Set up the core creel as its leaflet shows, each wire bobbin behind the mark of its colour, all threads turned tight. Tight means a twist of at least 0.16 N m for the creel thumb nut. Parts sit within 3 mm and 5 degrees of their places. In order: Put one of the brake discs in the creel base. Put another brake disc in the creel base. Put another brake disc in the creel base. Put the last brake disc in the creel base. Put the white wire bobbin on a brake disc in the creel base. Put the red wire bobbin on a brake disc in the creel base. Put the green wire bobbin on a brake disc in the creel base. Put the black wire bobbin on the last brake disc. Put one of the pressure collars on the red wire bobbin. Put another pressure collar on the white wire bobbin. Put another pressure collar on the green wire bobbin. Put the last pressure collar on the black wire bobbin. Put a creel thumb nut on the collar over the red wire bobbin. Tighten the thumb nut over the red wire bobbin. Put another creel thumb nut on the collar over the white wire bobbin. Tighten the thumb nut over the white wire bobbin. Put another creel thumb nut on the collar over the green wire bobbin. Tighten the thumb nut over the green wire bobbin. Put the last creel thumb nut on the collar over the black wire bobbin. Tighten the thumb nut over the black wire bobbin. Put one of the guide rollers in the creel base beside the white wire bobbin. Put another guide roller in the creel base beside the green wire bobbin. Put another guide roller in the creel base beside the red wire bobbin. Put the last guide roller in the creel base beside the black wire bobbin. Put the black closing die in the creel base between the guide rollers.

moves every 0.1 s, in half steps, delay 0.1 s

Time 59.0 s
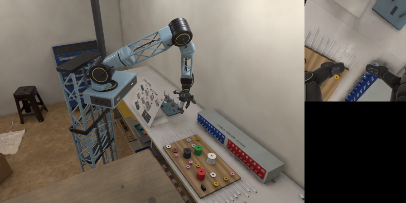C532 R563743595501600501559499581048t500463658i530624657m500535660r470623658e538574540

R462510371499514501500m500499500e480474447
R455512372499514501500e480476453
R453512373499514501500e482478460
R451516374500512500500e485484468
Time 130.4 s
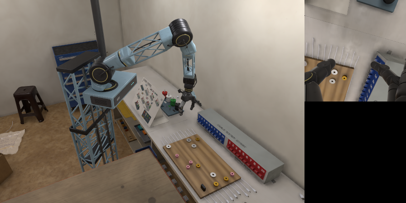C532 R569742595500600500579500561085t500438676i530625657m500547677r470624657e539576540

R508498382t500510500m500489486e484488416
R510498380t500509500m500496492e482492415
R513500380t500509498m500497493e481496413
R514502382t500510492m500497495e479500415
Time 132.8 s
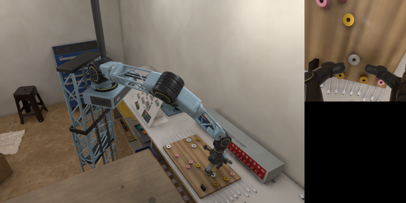C532 R595774474499600500579501562045t500464658i530625657m500533660r470625657e520619465

R499512501500498497500
hold
hold
hold
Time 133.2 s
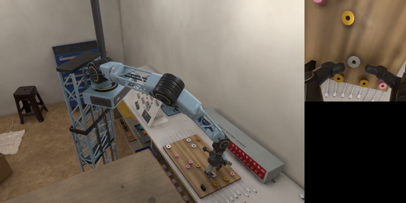C532 R595776475500600500578500562045t500464658i530625657m500533660r470625657e520619465

R500510500
R499520499e501520499
R499526499e503524500
R499522499e503522500
R500512500e503516500
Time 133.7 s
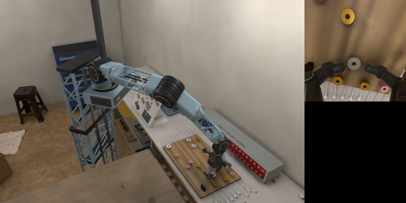C532 R595780474500600500578500562045t500464658i530625657m500533660r470625657e520624465

R500504500
hold
Rm500499500
Rt500503500m500495500
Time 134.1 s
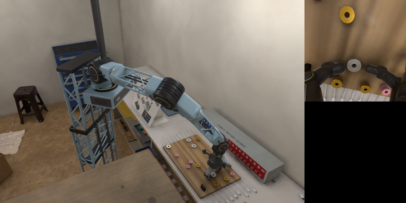C532 R595781474500600500578500562045t500464658i530625657m500533660r470625657e520624465

hold
Rt500503500m500495500
Rt500505500m500495500
Rt500505500m500495500
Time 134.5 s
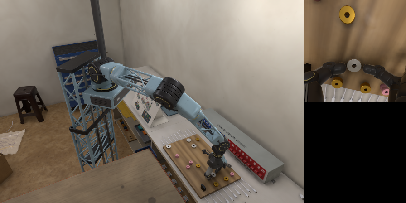C532 R595781474500600500578500562036t500468658i530625657m500527660r470625657e520624465

Rt500505500m500495500
Rt500504500m500496500
Rt500503500m500496500
Rt500499500m500499500r500499501
Rt500500499i500496504m500498499r500495504
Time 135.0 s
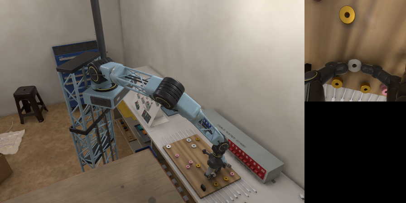C532 R595781474500600500578500562028t500472658i530625657m500522660r470625657e520624465

Ri500493506r500493506
Rt500502499m500496499r500493506
Ri500495504m500497499r500492506
Ri500495503
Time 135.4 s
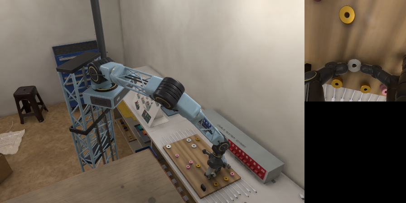C532 R595781474500600500578500562027t500471658i530617663m500522660r470615665e520624465

R500498500i500496503
R500492500i500495503r500496502
R500480500t500503499i500496503r500497502
R500456500
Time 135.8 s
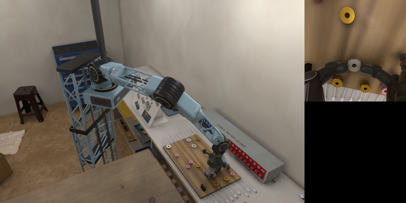C532 R595779474500600500578500562027t500471658i530612667m500522660r470611667e520622465

R499434501
R498410511
R495396527e483414501
R488396556e488406513
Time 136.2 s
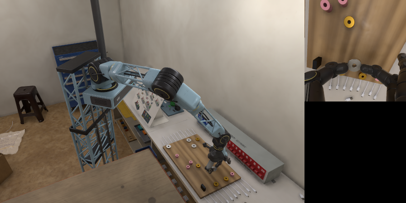C532 R594762477501600500578499562027t500472658i530611668m500522660r470610668e517607465

R478412582e499412528
R474438608500498503500e511424545
R469462622e523442555
R468482629500496503500e531452565
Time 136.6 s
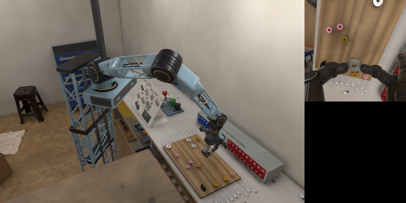C532 R589748498501600500578500563027t500472658i530611668m500522660r470610668e519590473

R467492631501496501500e537464570
R465498632501496501500e538472574
R465498632501496501500e537474579
R467500631500494500500e538478584
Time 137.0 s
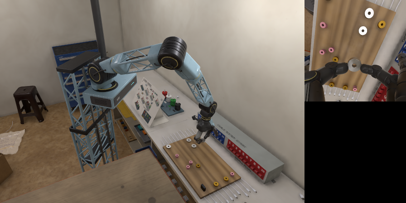C532 R582747525501600500576500565027t500472658i530611668m500522660r470610668e527583490

R465500630500494500500
R467498631501494501500
R467498631500496503500
R465500630499496501500e530492596
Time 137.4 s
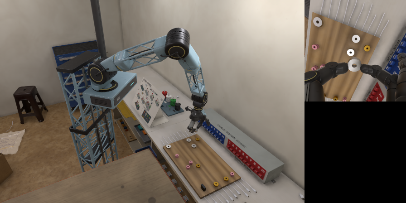C532 R575747553500600500574500568027t500472658i530611668m500522660r470610668e534579510

R467500631500494500500
R467500631501494501500
R467498631500494500500
R465500630500494500500e516500600
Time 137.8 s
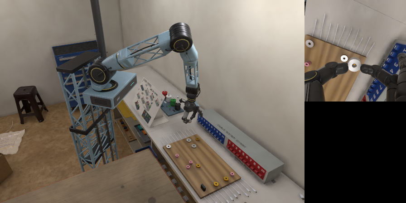C532 R568747580500600500571500570027t500472658i530611668m500522660r470610668e539578531

R466498632e513506594
R465500630501496501500e510510592
R467500628500494500500e506512593
R467500631500494500500e503514593
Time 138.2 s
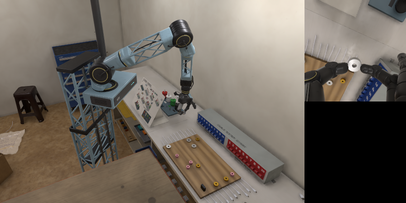C532 R561747608500600500569500573027t500472658i530611668m500522660r470610668e541579551

R467498631501494499500e500516591
R465498630501494499500
R467500628
R467500631501496501500
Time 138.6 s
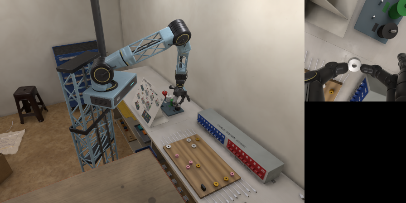C532 R554747635500600500566500575027t500472658i530611668m500522660r470610668e540583571

R467500631500494500500e494532583
R468500629501494499500
R467498631501494499500
R467500631
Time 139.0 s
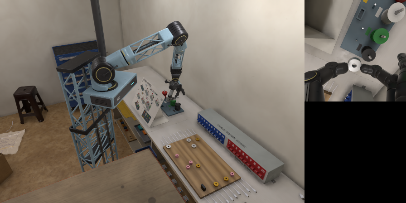C532 R547747663500600500563500578027t500472658i530611668m500522660r470610668e538590589

R467500631501496499500e480542583
R467500631501496499500
R467500628501496499500
R467500631
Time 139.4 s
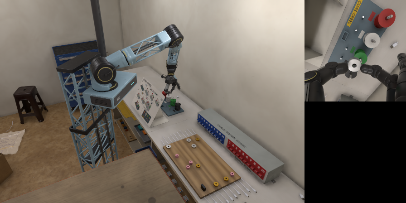C532 R540747691500600500561500579027t500472658i530611668m500522660r470610668e533599607

R465506630503498500500
R469514622503498500500e464566580
R472522607e463566572
R481532576e468558557
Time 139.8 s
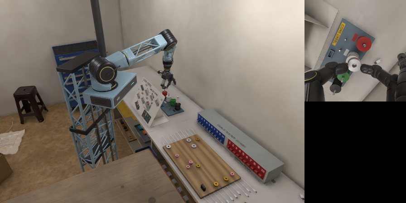C532 R533750716499600500560501580027t500472658i530611668m500522660r470610668e525612624

R486536549e477550541
R494536522
R500528506
R503512500501500499500
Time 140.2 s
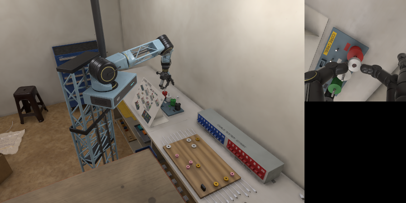C532 R532757723500600500560500580027t500472658i530611668m500522660r470610668e521621629

hold
hold
R500506497
R499512499
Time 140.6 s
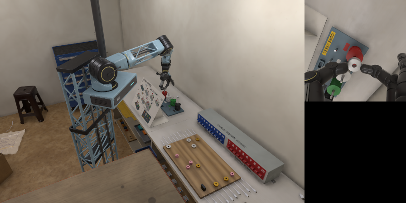C532 R532758723500600500560500580027t500472658i530611668m500522660r470610668e521621629

R499520499
R499522499
R500528497
R500530500
